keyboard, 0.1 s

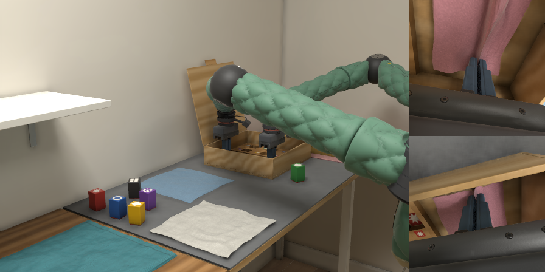R 240 534 1648, 0 100 0, -61 0 -79, 2. L 79 534 1774, 0 100 0, -60 0 -80, 2. Base. Camera 564, 0 25 97, 100 1 0

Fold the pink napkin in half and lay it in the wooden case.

R> f2 w1 z3 L> f2 w1 z3
